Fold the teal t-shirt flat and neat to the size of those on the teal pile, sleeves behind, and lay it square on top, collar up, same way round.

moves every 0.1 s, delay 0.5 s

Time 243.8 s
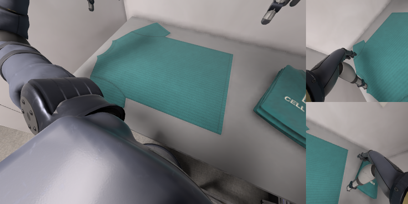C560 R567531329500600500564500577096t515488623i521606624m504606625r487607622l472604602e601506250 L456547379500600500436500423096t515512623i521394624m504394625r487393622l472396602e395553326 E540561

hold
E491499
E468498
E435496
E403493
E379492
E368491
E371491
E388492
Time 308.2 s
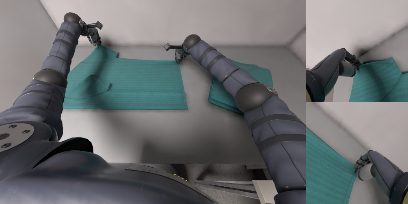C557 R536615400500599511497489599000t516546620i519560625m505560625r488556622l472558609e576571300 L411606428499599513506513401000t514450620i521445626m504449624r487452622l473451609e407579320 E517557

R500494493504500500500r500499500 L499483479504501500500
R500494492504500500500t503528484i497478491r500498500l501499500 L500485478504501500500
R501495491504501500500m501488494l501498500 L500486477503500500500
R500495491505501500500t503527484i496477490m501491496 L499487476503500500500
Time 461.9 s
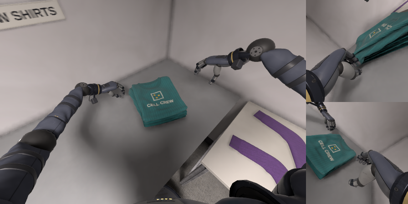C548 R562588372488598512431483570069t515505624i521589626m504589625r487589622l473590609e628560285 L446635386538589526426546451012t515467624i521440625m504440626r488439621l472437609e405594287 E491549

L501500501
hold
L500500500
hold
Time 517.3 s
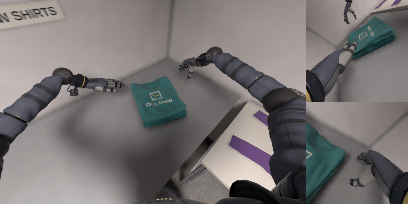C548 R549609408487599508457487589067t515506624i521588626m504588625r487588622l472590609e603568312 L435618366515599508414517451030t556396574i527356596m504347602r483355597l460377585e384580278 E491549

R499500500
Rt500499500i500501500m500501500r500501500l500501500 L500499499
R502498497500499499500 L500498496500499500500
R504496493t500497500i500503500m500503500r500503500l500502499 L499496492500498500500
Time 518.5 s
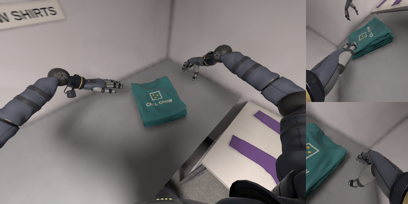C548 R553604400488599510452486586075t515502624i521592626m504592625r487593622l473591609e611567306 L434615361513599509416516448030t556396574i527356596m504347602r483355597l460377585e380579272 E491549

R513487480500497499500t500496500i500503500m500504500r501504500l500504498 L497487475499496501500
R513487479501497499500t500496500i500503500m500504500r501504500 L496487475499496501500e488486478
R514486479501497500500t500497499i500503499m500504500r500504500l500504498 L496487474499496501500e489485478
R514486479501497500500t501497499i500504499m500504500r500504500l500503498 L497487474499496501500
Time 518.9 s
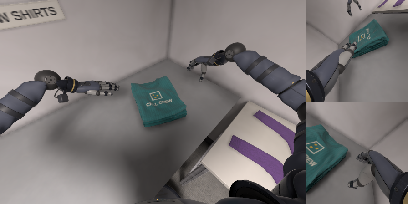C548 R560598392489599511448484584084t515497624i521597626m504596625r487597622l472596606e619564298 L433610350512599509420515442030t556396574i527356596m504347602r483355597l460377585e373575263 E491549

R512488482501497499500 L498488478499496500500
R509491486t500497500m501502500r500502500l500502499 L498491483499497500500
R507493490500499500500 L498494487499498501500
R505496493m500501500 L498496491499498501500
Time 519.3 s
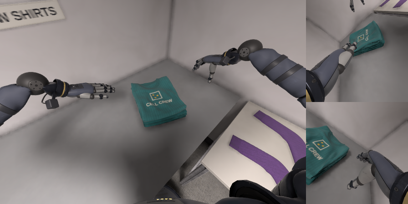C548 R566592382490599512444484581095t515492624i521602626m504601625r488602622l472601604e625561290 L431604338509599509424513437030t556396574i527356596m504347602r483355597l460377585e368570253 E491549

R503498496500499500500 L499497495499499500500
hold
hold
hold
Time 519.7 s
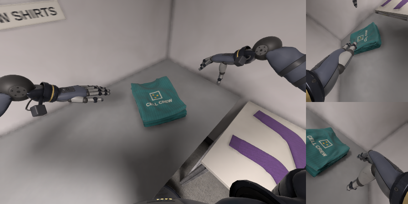C548 R571586375490599514441483579096t515488623i521604625m504605625r488606622l473601604e629558282 L430599329508599508427512432030t556396574i527356596m504347602r483355597l460377585e364565245 E491549

hold
hold
L501500500
hold
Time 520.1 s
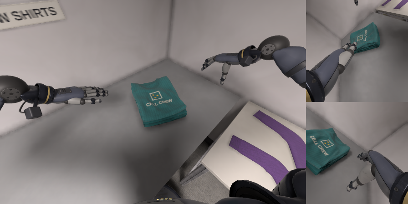C548 R572585373490598514439483578096t515488623i521604625m504606625r488607622l472604602e631557280 L430597326507599507428510431030t556396574i527356596m504347602r483355597l460377585e364564242 E491549

hold
hold
L500499500
hold
hold
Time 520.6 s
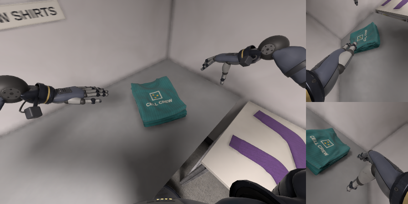C548 R572585373490599514439483578096t515488623i521604625m504606625r488607622l472604602e631557280 L430597326507599507428510431030t556396574i527356596m504347602r483355597l460377585e364564242 E491549

hold
hold
hold
hold
hold
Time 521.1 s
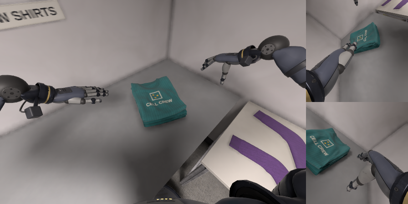C548 R572585373490599514439483578096t515488623i521604625m504606625r488607622l472604602e631557280 L430597326507599507428510431030t556396574i527356596m504347602r483355597l460377585e364564243 E491549

hold
hold
hold
hold
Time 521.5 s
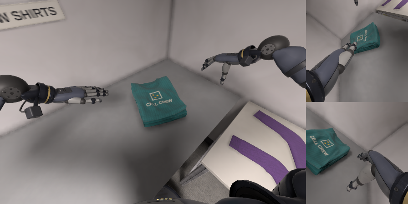C548 R572585373490599514439483578096t515488623i521604625m504606625r488607622l472604602e631557280 L430597326507599507428510431030t556396574i527356596m504347602r483355597l460377585e364564243 E491549

hold
hold
hold
hold
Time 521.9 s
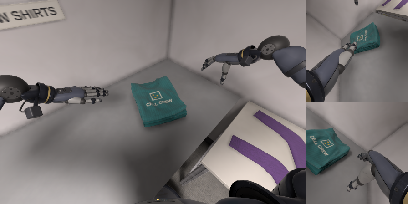C548 R572585373490599514439483578096t515488623i521604625m504606625r488607622l472604602e631557280 L430597326507599507428510431030t556396574i527356596m504347602r483355597l460377585e364564243 E491549

done
